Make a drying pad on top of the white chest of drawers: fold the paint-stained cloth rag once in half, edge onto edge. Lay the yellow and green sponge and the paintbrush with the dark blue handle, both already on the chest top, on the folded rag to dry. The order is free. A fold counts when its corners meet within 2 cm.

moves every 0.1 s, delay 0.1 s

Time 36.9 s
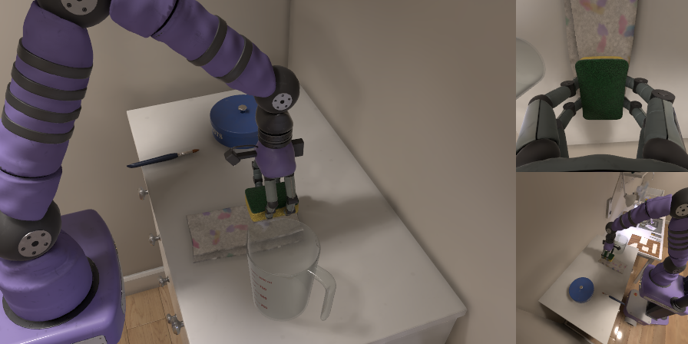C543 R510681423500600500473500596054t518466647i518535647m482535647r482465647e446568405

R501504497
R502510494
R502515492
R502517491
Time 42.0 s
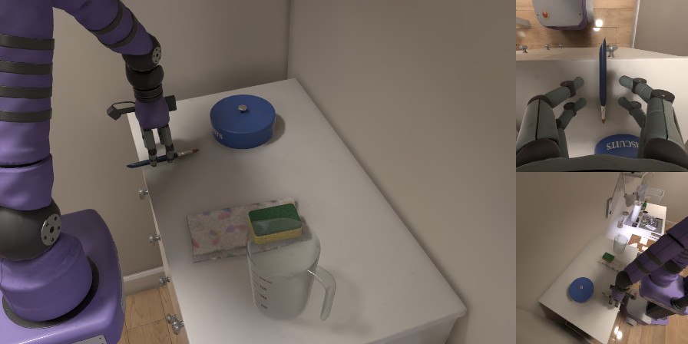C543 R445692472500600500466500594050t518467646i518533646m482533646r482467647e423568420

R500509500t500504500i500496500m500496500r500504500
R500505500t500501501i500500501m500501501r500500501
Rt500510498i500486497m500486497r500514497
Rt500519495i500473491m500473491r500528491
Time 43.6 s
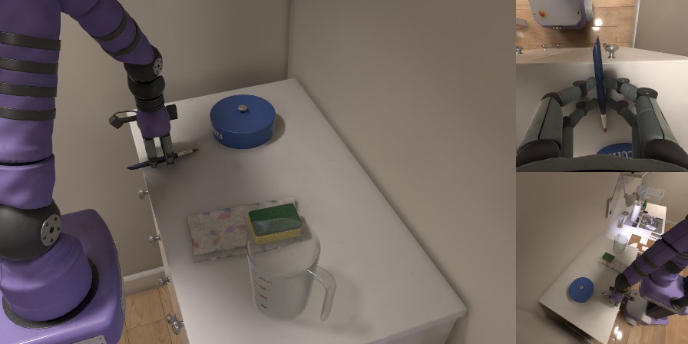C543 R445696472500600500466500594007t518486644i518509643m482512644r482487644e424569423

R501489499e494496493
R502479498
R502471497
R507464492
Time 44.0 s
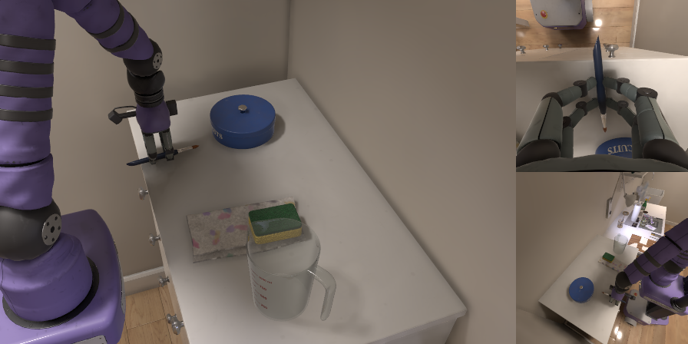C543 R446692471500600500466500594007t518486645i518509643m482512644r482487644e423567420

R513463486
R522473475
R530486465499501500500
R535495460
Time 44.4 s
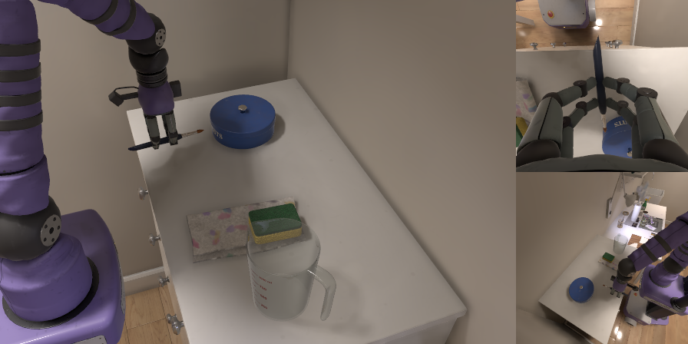C543 R452677465500600501466499594007t518486645i518509643m482512644r482487644e421562407

R535499459500501500500
R535500460
R535500460
R536501460t500507497
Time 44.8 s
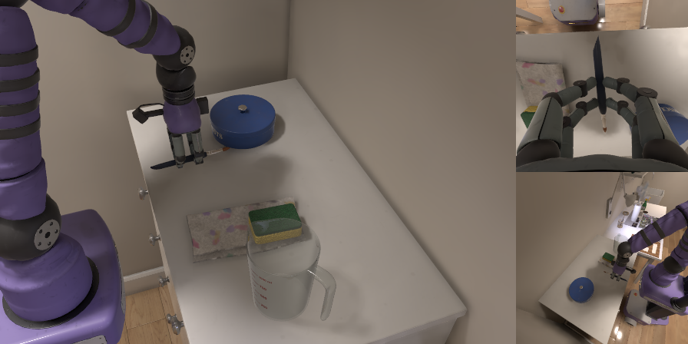C543 R467676447500600501468499595007t518486645i518509643m482512644r482487644e424561400

R535503460499501500500
R530506465
R525510471
R519512478500500499500
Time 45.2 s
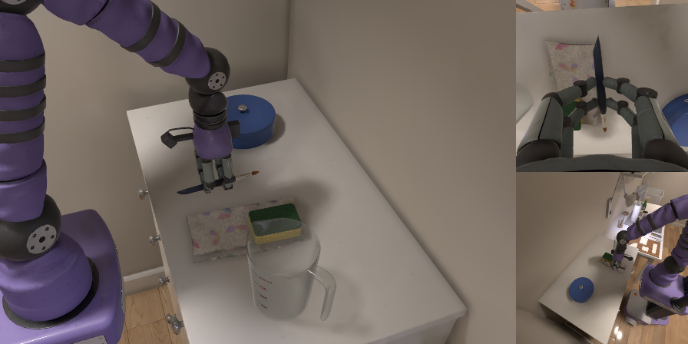C543 R483678430499600500468500595007t518486645i518509643m482512644r482487644e429561397

R513512485
R506508492
Rm500486494
hold
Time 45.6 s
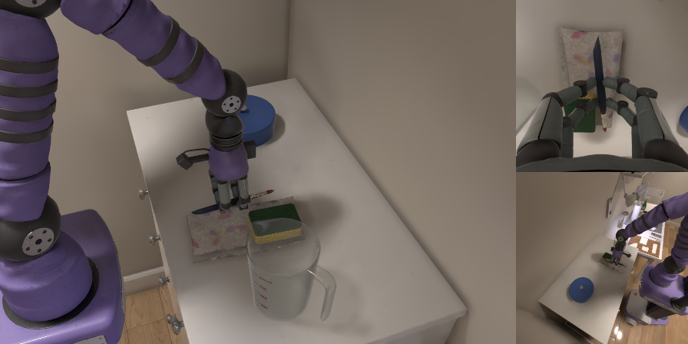C543 R489682423500600500468500595007t518486645i518509643m482512644r482487644e434562399

Rr500515494
R500501501
R500505500500502500500
R500510500500504500500e505503510
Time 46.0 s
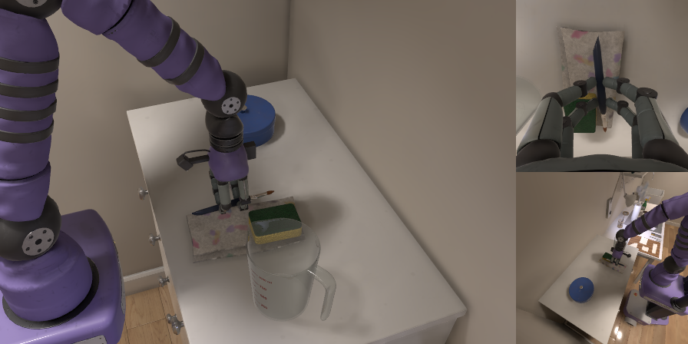C543 R489683423500600500469500595007t518486645i518509643m482512644r482487644e434562399

R500516500500504500500i500490496
R500519501500503500500
R500517500
R500513499
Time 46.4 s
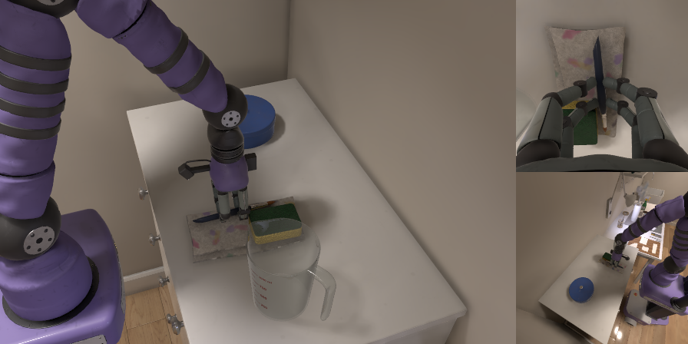C543 R489690423500600500474500597007t518486644i518509644m482512644r482488644e437564404

R500509499
R500505500t500509497i500487495m500484494r500516494
hold
hold
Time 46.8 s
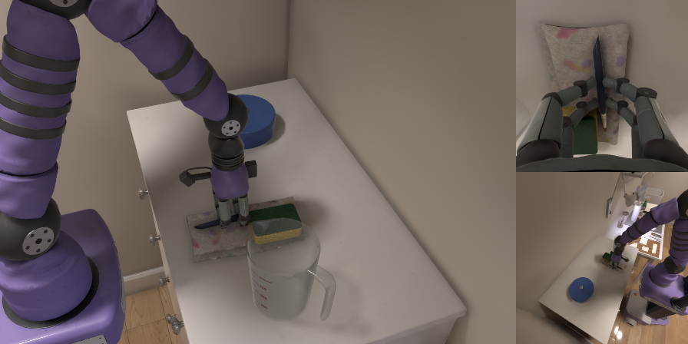C543 R489694423500600500474500597007t518486645i518509644m482512645r482488645e440566406

Rt500510496i500486494m500483493r500517493
hold
Rm500484493
Rt500500499i500498498m500495497r500506497
R500499500t500482502i500520503m500517502r500484502
R500497500t500473502i500534502m500532501r500469501
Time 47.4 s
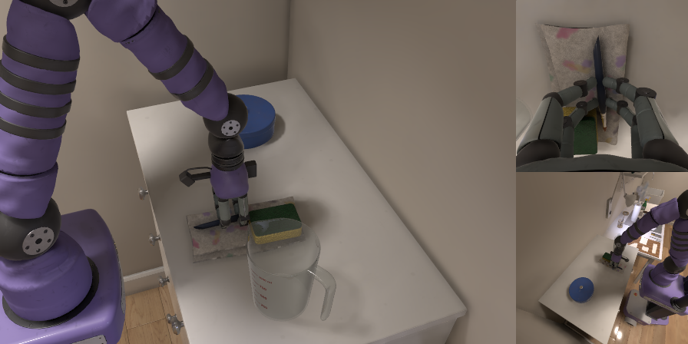C543 R489694423500600500474500597008t518485645i518509644m482513645r482487645e440566406

R500495500t500471501i500536502m500534501r500466501
R500490500t500482500i500524500m500523500r500477500
R500485500i500511500m500510500r500490500
R499477499i500503500m500502500r500498500
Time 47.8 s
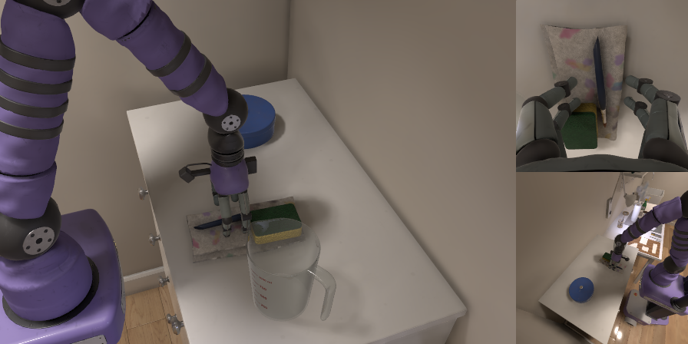C543 R489690423500600500474500596072t518456647i518544647m482545647r482455647e438565405

R499469499
R497460499
R493455497
R486454492
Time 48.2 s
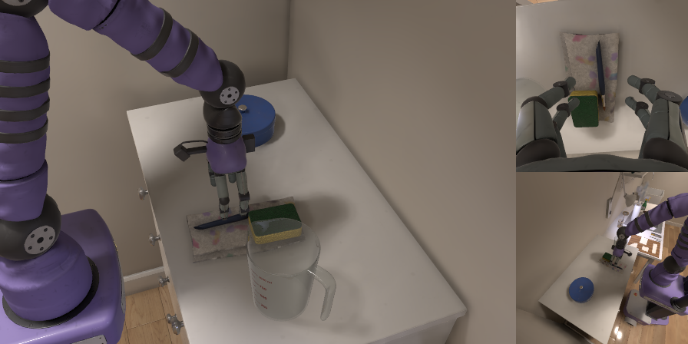C543 R488675423500600500474500596075t518454647i518545647m482545647r482454647e430561397

R479455489
R475462487
R476470487
R480478490
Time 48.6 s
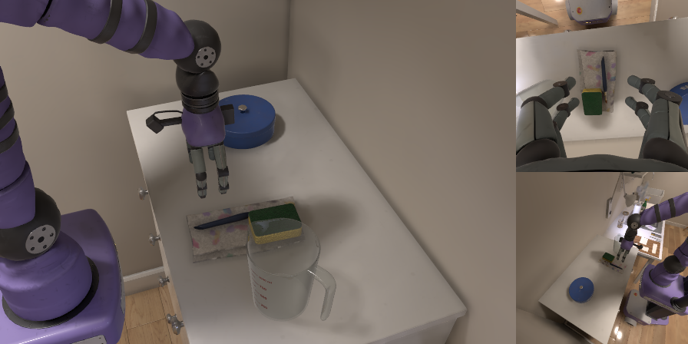C543 R478657418500600500474500597075t518454647i518545647m482545647r482454647e416558381

R485484493
R492491496
hold
hold
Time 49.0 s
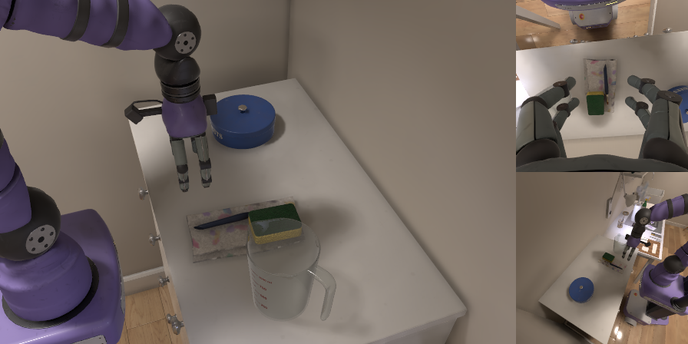C543 R473651415500600500474500597075t518454647i518545647m482545647r482454647e409558372

hold
hold
hold
hold
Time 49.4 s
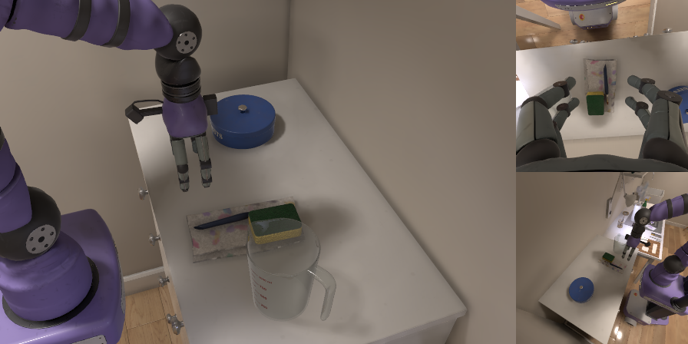C543 R473651415500600500474500597075t518454647i518545647m482545647r482454647e409558372

hold
hold
hold
hold
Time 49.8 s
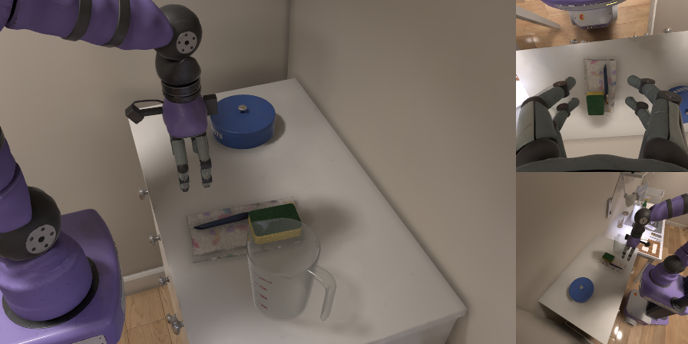C543 R473651415500600500474500597075t518454647i518545647m482545647r482454647e409558372

done
